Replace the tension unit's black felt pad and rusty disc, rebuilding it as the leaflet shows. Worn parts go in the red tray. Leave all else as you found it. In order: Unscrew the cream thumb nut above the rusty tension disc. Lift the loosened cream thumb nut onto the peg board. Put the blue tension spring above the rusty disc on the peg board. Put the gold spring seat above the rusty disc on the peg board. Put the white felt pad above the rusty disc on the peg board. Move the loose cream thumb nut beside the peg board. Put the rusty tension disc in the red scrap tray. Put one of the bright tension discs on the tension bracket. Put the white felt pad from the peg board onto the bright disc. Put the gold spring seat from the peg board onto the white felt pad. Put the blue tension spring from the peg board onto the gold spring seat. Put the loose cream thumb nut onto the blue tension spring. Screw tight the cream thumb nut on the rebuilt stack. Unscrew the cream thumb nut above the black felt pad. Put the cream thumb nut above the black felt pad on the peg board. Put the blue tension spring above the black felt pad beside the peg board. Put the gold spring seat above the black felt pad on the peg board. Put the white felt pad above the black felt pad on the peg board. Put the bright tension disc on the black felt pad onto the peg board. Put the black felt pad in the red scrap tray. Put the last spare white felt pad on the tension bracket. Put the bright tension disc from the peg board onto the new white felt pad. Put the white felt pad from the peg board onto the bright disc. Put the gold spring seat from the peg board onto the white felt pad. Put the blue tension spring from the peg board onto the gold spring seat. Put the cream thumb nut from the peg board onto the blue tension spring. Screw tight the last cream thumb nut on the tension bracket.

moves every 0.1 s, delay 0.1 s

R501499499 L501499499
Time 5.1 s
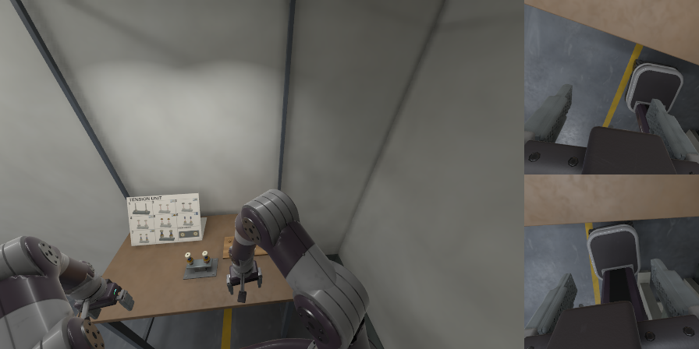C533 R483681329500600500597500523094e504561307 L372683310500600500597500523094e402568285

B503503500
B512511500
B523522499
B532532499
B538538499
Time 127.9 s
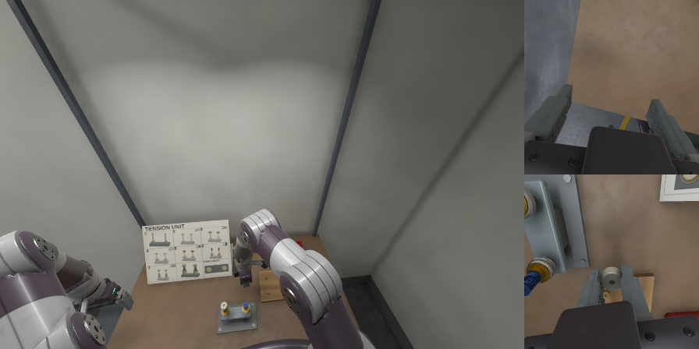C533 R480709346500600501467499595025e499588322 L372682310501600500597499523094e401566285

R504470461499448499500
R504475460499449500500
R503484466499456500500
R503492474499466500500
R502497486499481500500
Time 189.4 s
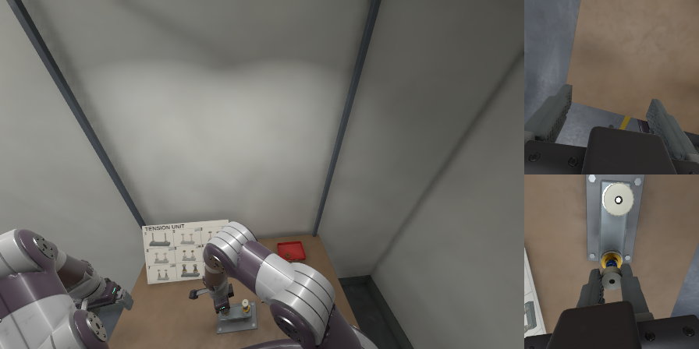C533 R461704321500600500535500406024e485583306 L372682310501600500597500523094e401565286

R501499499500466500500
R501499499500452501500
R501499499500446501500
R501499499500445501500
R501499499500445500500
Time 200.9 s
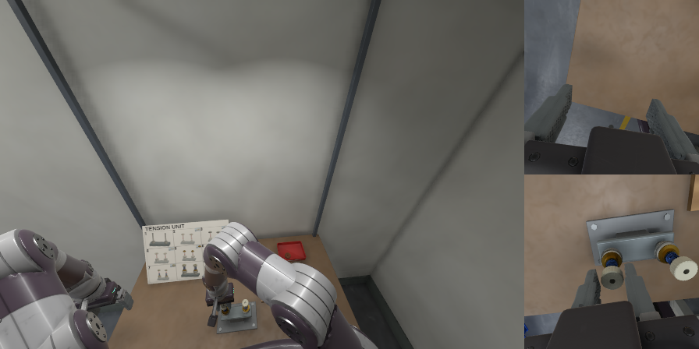C533 R461704321500600500600500506033e485583305 L372682311501600500597500523094e401565286

R502500499500556500500
R501499499501555500500
R501499500501555500500
R501499499501556500500
R501499499501556500500
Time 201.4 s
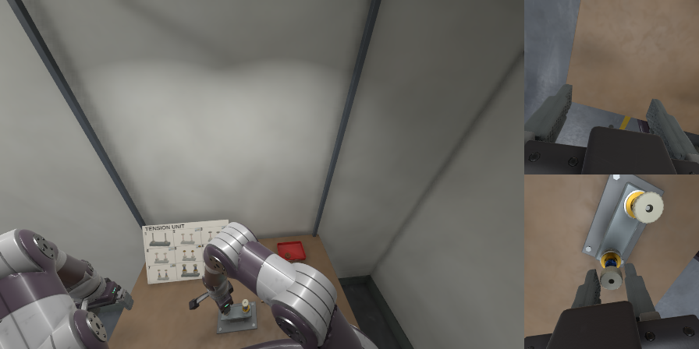C533 R461704321500600500557500418033e485583305 L372682311501600500597500523094e401565286

R501499499500555501500
R501499500500551501483
R501499500500534500500
R501499499500512500500
R501499499500482500500
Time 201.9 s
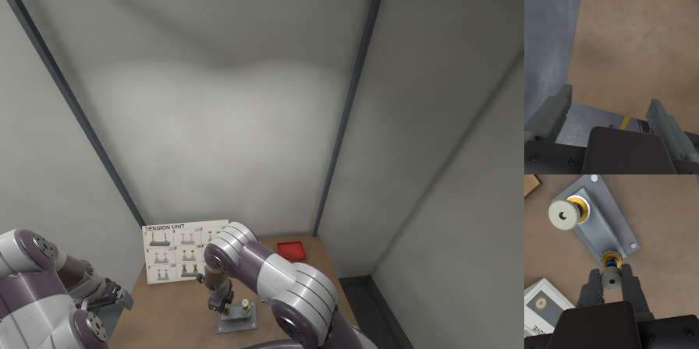C533 R461704321500600500471500404025e486583305 L372682310501600500597500523094e401565286

R501499499500457500500
R501499499500446500500
R501499499500445500500
R501499499500445500500
R501499499500444500500
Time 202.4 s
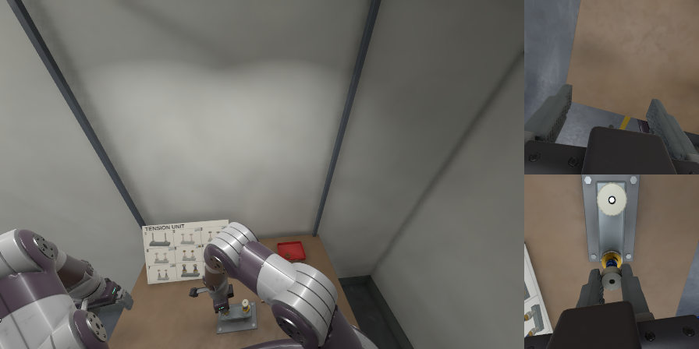C533 R461704321500600500538500408025e485583305 L372682310501600500597500523094e401565286

R501499499500444500500
R501499499500444500500
R501499499500445500500
R501499499499445500500
R501500499499444500500
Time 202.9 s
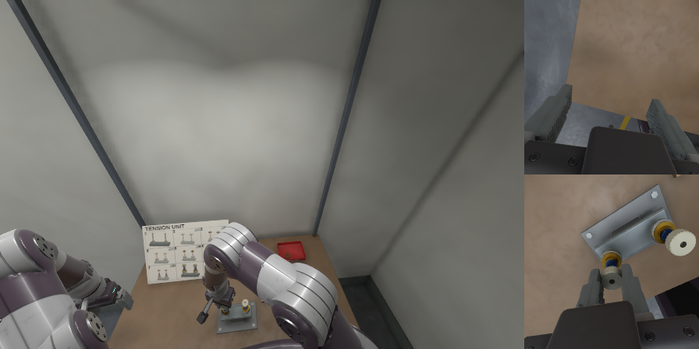C533 R461704321500600501599500485025e485583305 L372682310501600500597500523094e401565286

R501500499499444500500
R501500499500445500500
R501500499500445500500
R501500499499444500500
R501500499499444500500
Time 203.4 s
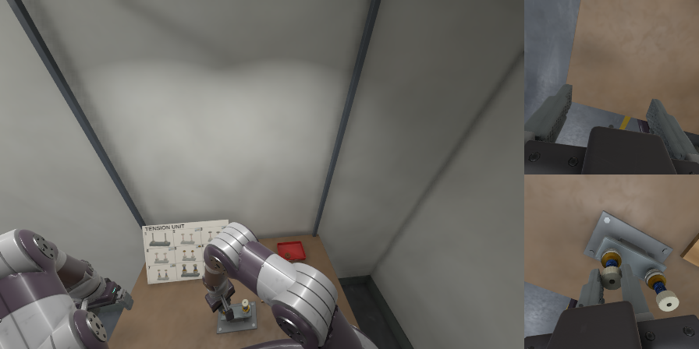C533 R461704321500600500564500577025e485583305 L372682311501600500597500523094e401565286

R501500499500445500500
R501500499500445500500
R501500499499444500500
R501500499499444500500
R501500499499445500500
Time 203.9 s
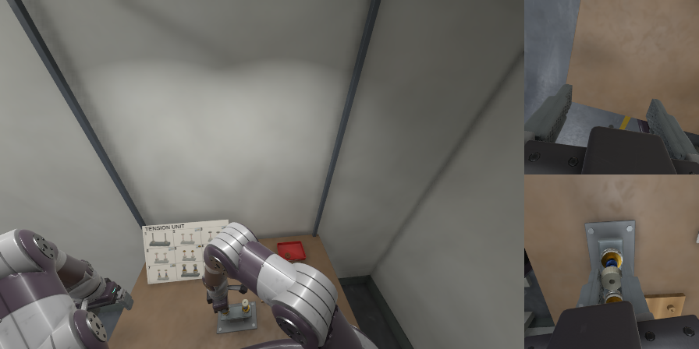C533 R461704321500600500466500594025e485583305 L372682311501600500597500523094e400565286

R501500499499445500500
R501500499499444500500
R501500499499444500500
R501500499499445500500
R501500499500445500500e497499502 Le500500500
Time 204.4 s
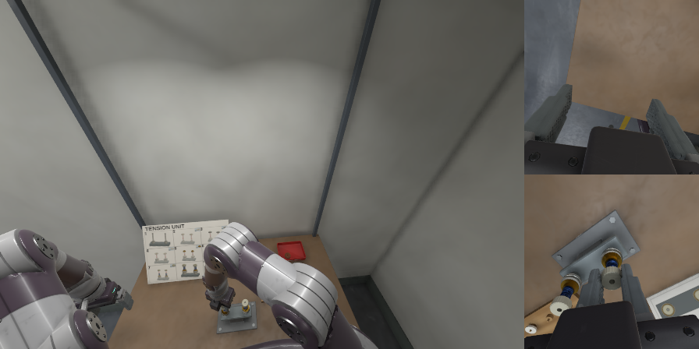C533 R461704321500600500402500520025e485583305 L372682311501600500597500523094e400565286

R501500499500445500500
R501500499500448500500
R501500499500467500500
R501500499500488500500
hold
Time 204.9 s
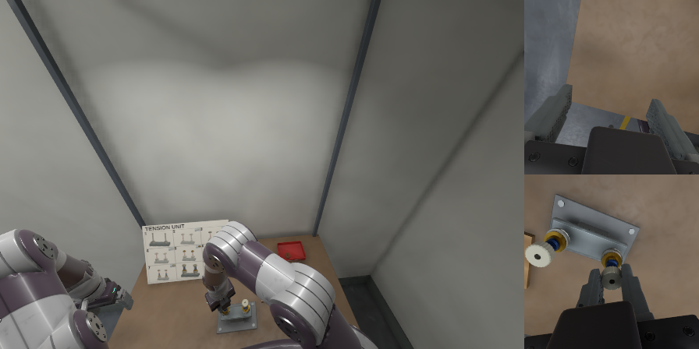C533 R461704321500600501423500436025e485583306 L372682311500600500597500523094e400565286

hold
R501500499500498500514
R501499499500500500508
R501499499500521500500
R502499499500543500500
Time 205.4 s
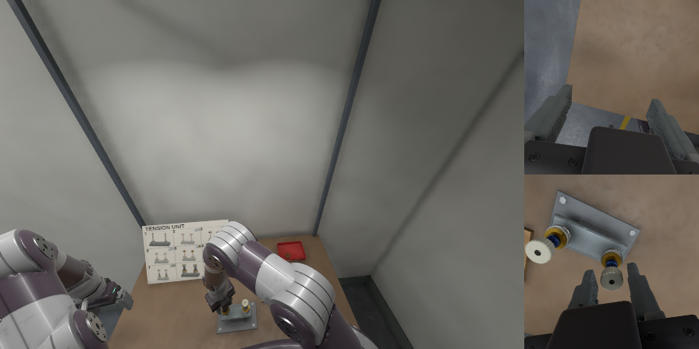C533 R461704321500600500425500434033e485583306 L372682311501600500597500523094e401565286

R502499499500553500500
R501499499500555500500
R501499499500556500500
R501499499500556500500
R501499499501556500500
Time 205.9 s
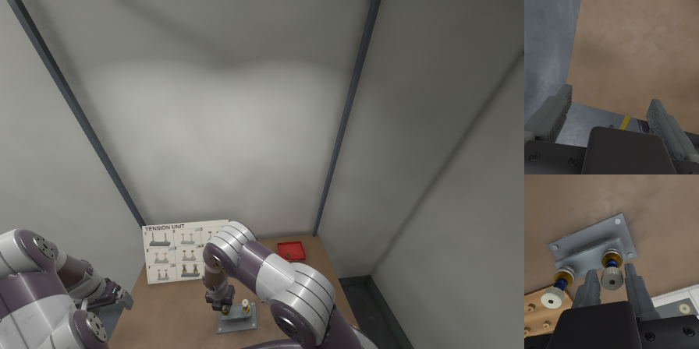C533 R461704321500600500402500520033e485583306 L372682311501600500597500523094e401565286

R501499500501555500500
R501499499500555500500
R501499499500556500500
R502500499500556500500
R501500500500555500500
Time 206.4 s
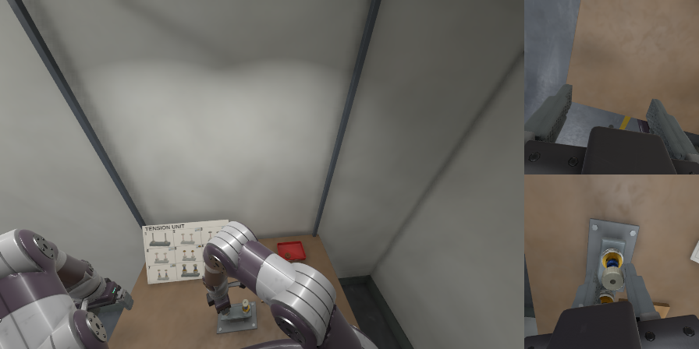C533 R461704321500600500467500594033e485583305 L372682311501600500597500523094e401565286

R501499500500555500500
R501499499500556500500
R502499499500556500500
R501499499500555500500
R501499499500555500500
